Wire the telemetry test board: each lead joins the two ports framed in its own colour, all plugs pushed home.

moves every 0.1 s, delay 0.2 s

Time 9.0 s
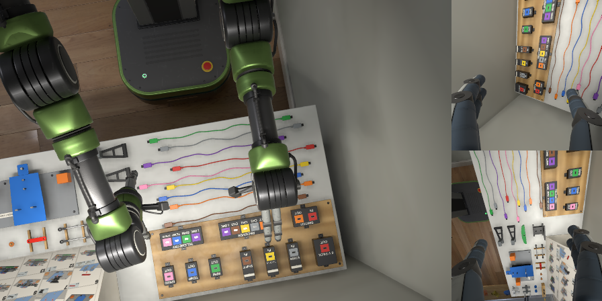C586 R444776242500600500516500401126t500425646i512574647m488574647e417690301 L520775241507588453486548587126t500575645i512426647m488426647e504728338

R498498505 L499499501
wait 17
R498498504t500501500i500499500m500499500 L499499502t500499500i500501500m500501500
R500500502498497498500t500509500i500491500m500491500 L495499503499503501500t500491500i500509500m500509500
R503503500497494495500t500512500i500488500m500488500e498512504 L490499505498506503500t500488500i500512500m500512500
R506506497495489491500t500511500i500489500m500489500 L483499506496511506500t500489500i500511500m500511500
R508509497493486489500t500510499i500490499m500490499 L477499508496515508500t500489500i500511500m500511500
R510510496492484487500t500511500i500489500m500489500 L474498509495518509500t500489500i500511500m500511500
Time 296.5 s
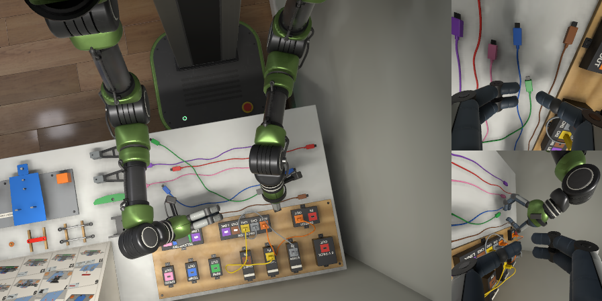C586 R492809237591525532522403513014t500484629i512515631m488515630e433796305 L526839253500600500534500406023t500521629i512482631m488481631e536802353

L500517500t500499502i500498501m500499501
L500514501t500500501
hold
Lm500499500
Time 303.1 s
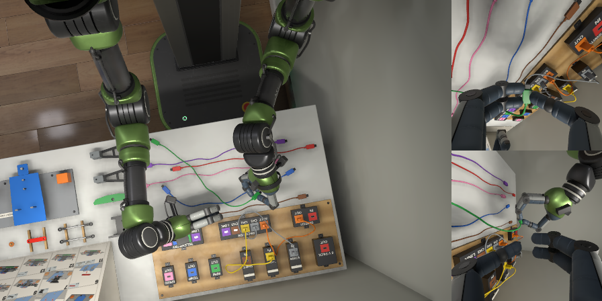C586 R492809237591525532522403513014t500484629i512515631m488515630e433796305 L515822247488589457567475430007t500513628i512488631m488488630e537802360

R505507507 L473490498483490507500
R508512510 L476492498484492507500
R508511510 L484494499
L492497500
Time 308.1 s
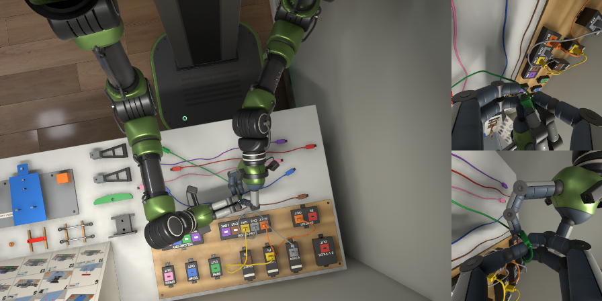C586 R505816244590527534525404510000t500493626i512510632m488499628e436797309 L505820245475576440542452423018t500518629i512483631m488483631e542801372

Lt500495500i500505500m500505500
Lt500495500i500505500m500505500
Lt500492495i500506497m500506497
Lt500486491i500511494m500511494
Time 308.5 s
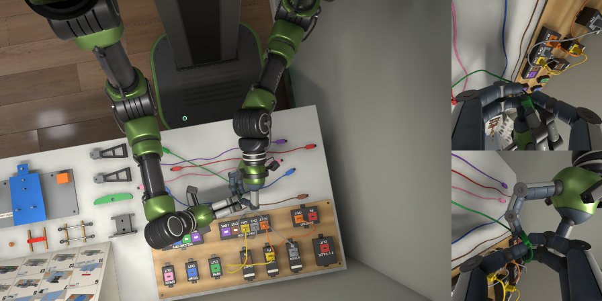C586 R505816244590527534525404510000t500493626i512510632m488499628e436797309 L505820245475576440542452423011t500515630i512486631m488487631e542801372

Lt500490494i500507496m500509496
Rt500510494i500487492m500494496 Lt500494497i500502499m500507497
Rt500513491i500484490m500492494 Lt500494497i500500501
Rt500511493i500486491m500494495 Lm500508497
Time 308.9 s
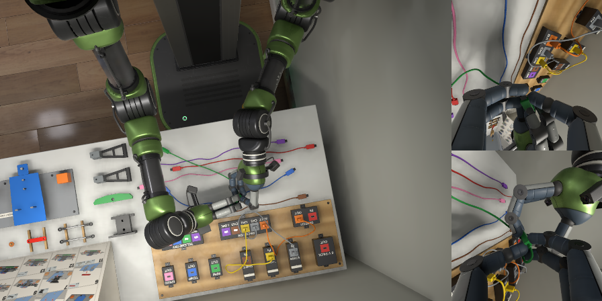C586 R505816244590527534525404510000t500493626i512510632m488499628e436797309 L505820245475576440542452423001t500510628i512495627m488488630e542801372

Rt500509494i500487492m500495496 Lt500494497
Lt500495497m500507497
Lt500496498
Li500499500m500506497
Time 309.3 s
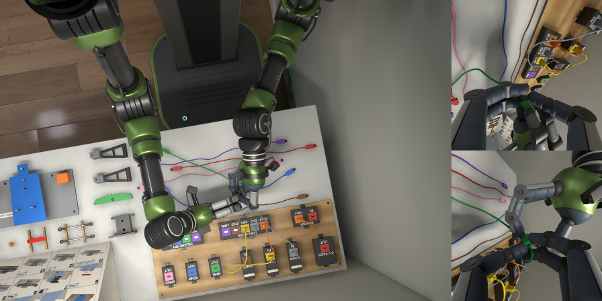C586 R505816244590527534525404510000t500493626i512510632m488499628e436797309 L505820245475576440542452423002t500510628i512494628m488488631e542801372

Rt500509495m500495497 Li500499501m500506498
Rt500504498i500492495m500500499 Lt500497499m500505498
Rt500497501i500500497m500510501 Li500499501
Rt500491503i500504499m500515503
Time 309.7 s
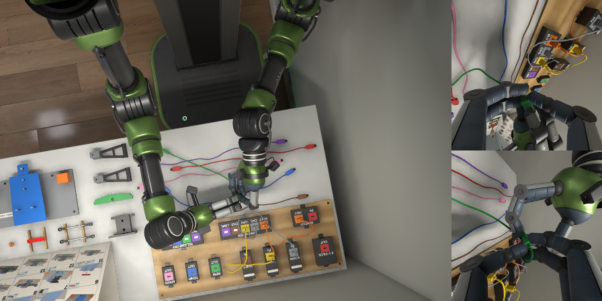C586 R505816244590527534525404510000t500493626i512510632m488499628e436797309 L505820245475576440542452423003t500511629i512494629m488488631e542801372

Rt500490503i500505499m500516503
Rt500491503i500505500 Lt500497499
Rt500497501i500503500m500504500 Lt500498499i500499500m500504498
Ri500501500
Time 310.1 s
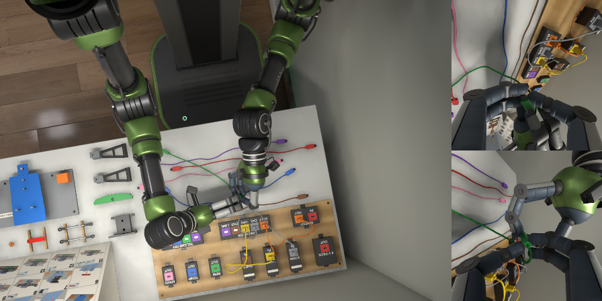C586 R505816244590527534525404510008t500487629i512512631m488511630e436797309 L505820245475576440542452423003t500511629i512493629m488488632e542801372

hold
Rt500501500
hold
hold
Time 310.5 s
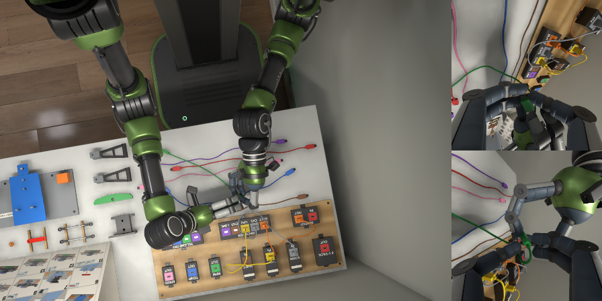C586 R505816244590527534525404510014t500484630i512515631m488515631e436797309 L505820245475576440542452423004t500511629i512492629m488488632e542801372

R499500501502504497500
R498501502505508494500
R497502503506511492500
R497502503506512492500
hold
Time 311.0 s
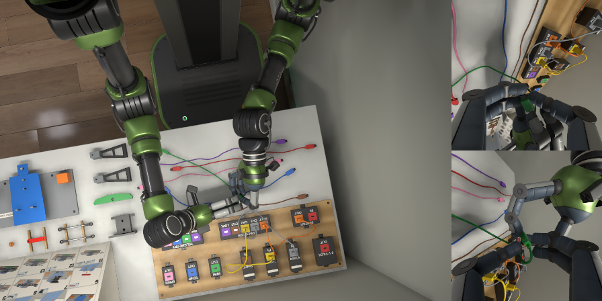C586 R505816244592524531523403507013t500484630i512515631m488515630e435798310 L505820245475576440542452423004t500511629i512492629m488488632e542801372

R499500502503505497500
hold
Rt500504500i500496500m500496500
Rt500505500i500495500m500495500
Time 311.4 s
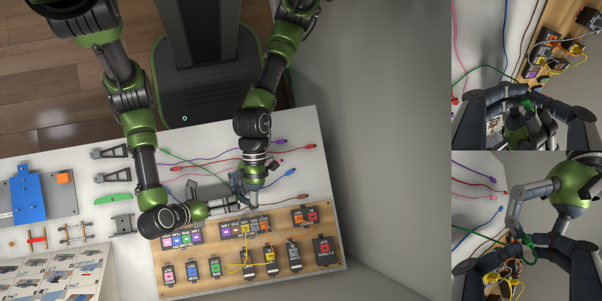C586 R504816244596516522517401500013t500484630i512515631m488515630e434799315 L505820245475576440542452423004t500511629i512492629m488488632e542801372

Rt500505500i500495500
Rt500505500i500495500m500495500
Rt500505500i500495500m500495500
Rt500505500i500500499m500495500
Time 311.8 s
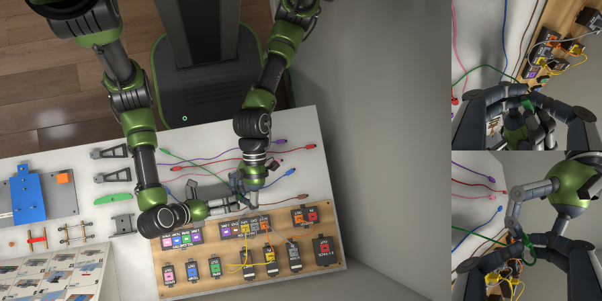C586 R504816244596516522516401499006t500488630i512511631m488511631e433800315 L505820245475576440542452423004t500511629i512492629m488488632e542801372

Rt500501499i500499499m500500499
Rt500510492i500491494m500494495
Rt500517485i500483490m500488491
Rt500518485i500483489m500487492
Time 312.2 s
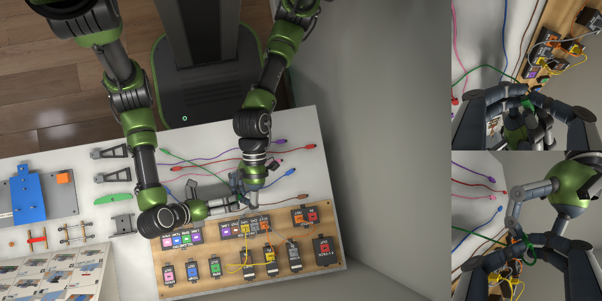C586 R504816244596516522516401499000t500492630i512511631m488507631e433800315 L505820245475576440542452423004t500511629i512492629m488488632e542801372

Ri500482488m500492496
Ri500481489m500492496
Ri500481488
Rt500516487i500480487m500492495
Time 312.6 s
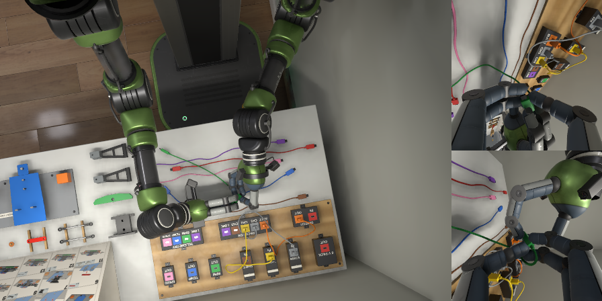C586 R504816244596516522516401499000t500495627i512511632m488501626e433800315 L505819245475576440542452423004t500511629i512492629m488488631e542801372

Rt500517487m500492495
Rt500517486i500479487
Rt500518485i500479486m500492494
Ri500478485m500491494
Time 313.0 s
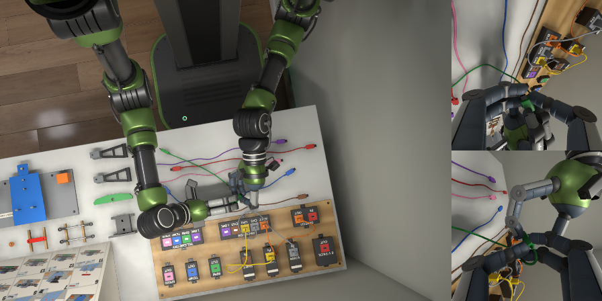C586 R504816244596516522516401499000t500495627i512511632m488500626e433800315 L505820245475576440542452423004t500511629i512492629m488488631e542801372

Ri500477485 Lt500498499m500503499
Rt500519484m500490494 Lt500499500m500501500
Ri500476484m500490493 Lt500501500i500499500m500499500
Rt500520483 Lt500503500i500497500m500497500
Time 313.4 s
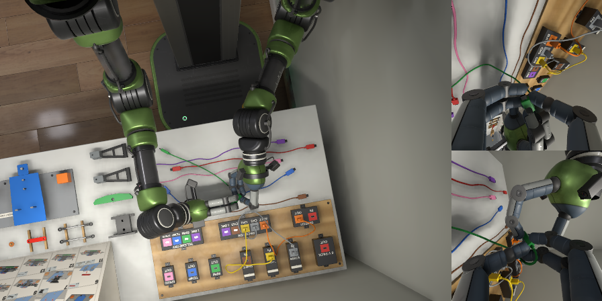C586 R504816244596516522516401499000t500496626i512512632m488499626e433800315 L505819245475576440542452423004t500511629i512492629m488488631e542801372

Rt500520482i500475483m500490493 Lt500504500i500496500m500496500
Lt500506500i500493501m500495500
Rt500520481i500474482m500489492 Lt500506500i500492501
Rt500521481 Lm500497499
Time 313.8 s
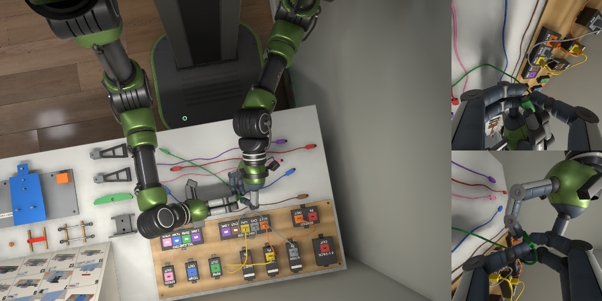C586 R504816244596516522516401499000t500496626i512512633m488499626e433800315 L505820245475576440542452423009t500514630i512490629m488486631e542801372

hold
hold
L500499502500499500500i500499500
L502497505501497501500
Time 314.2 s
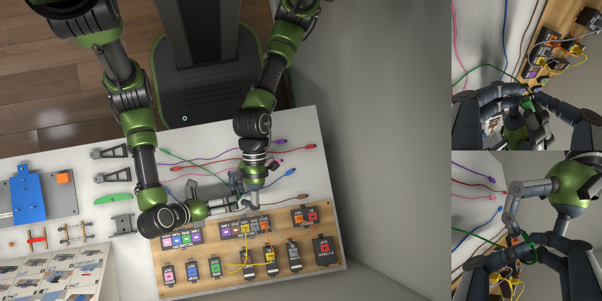C586 R504816244596516522516401499000t500496626i512512633m488498626e433800315 L505820245475576440542452423021t500520630i512482630m488481631e542801372

R499499500499499500500 L505495511502495503500
R497499498497498501500 L510490519504490505500
R494500494495496502500 L513487523506487508500t500498500i500501500m500501500
R488500489490493505500 L511487520508487510500t500493496i500505498m500505498
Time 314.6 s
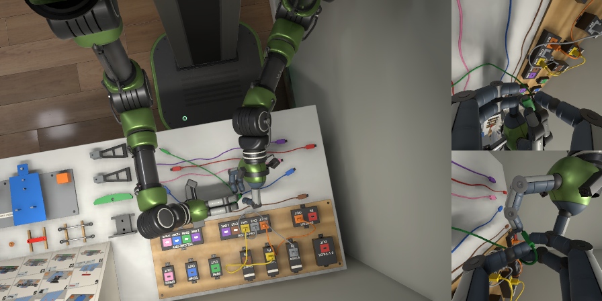C586 R504816244596516522516401499000t500496626i512512633m488498626e433799315 L506819247476576440546454424021t500520630i512482630m488481630e542801373

R483500484486491506500 L507490513510489511500t500497500i500503500m500504500
R479500480483489508500 L503493504512492512500t500493496i500506498m500506498
R478501479482488508500 L500495498513495513500t500502502i500500501m500500501
R477501479482487508500 L498496495514496513500t500501502m500500501
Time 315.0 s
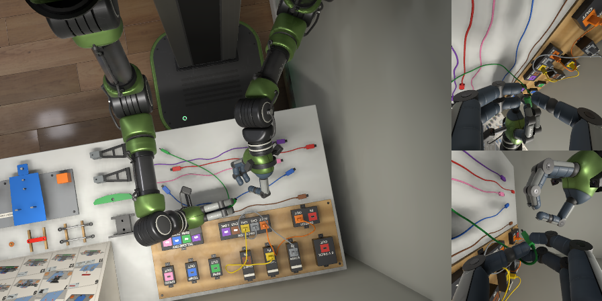C586 R500816240593524528521403512000t500496626i512512633m488498626e434798311 L510815253476579444561467428014t500515628i512485630m488485630e543801375

R477501479482487508500 L498496494513497513500
R477501480482488509500 L498496494513497514500t500501501
R478500479481488509500 L498497495513497514500
R478500480481488509500 L498497495513496514500
